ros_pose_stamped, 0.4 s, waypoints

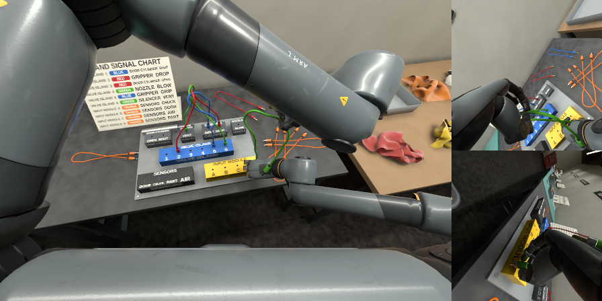R 437 -119 82, 56 -2 -83, -4 100 -6, 14, tips 17 31 124, 25 61 125, 6 61 125, -14 63 121. L 435 -139 363, -3 34 -94, -100 -9 0, 0, tips 18 -37 108, 24 -53 109, 6 -45 63, -14 -43 57. Base. Head 0 57. Camera 120 0 714, 54 0 -84, 0 -100 0
right_pose: {position: {x: 0.4372, y: -0.1187, z: 0.0822}, orientation: {x: -0.027, y: 0.955, z: -0.021, w: 0.293}}
right_gripper: {position: 0.0137}
right_thumb: {thumb_x: 0.0167, thumb_y: 0.0308, thumb_z: 0.1235}
right_index: {index_x: 0.0247, index_y: 0.0608, index_z: 0.1250}
right_middle: {middle_x: 0.0056, middle_y: 0.0612, middle_z: 0.1250}
right_ring: {ring_x: -0.0140, ring_y: 0.0631, ring_z: 0.1208}
left_pose: {position: {x: 0.4350, y: -0.1385, z: 0.3633}, orientation: {x: -0.727, y: 0.664, z: 0.127, w: 0.117}}
left_gripper: {position: 0.0000}
left_thumb: {thumb_x: 0.0176, thumb_y: -0.0369, thumb_z: 0.1084}
left_index: {index_x: 0.0244, index_y: -0.0527, index_z: 0.1093}
left_middle: {middle_x: 0.0056, middle_y: -0.0454, middle_z: 0.0632}
left_ring: {ring_x: -0.0136, ring_y: -0.0430, ring_z: 0.0566}
base: {forward: 0.0000, left: 0.0000, turn_left: 0.000}
head: {pan: -0.001, tilt: 0.999}

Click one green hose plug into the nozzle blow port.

right_pose: {position: {x: 0.4372, y: -0.1186, z: 0.0823}, orientation: {x: -0.027, y: 0.955, z: -0.021, w: 0.293}}
right_gripper: {position: 0.0000}
right_thumb: {thumb_x: 0.0175, thumb_y: 0.0394, thumb_z: 0.1209}
right_index: {index_x: 0.0240, index_y: 0.0522, index_z: 0.1234}
right_middle: {middle_x: 0.0056, middle_y: 0.0551, middle_z: 0.1246}
right_ring: {ring_x: -0.0127, ring_y: 0.0528, ring_z: 0.1209}
left_pose: {position: {x: 0.4350, y: -0.1386, z: 0.3635}, orientation: {x: -0.727, y: 0.664, z: 0.127, w: 0.117}}
left_gripper: {position: 0.0003}
left_thumb: {thumb_x: 0.0181, thumb_y: -0.0444, thumb_z: 0.1050}
left_index: {index_x: 0.0240, index_y: -0.0465, index_z: 0.1060}
left_middle: {middle_x: 0.0056, middle_y: -0.0455, middle_z: 0.0631}
left_ring: {ring_x: -0.0134, ring_y: -0.0424, ring_z: 0.0562}
base: {forward: 0.0001, left: 0.0000, turn_left: 0.000}
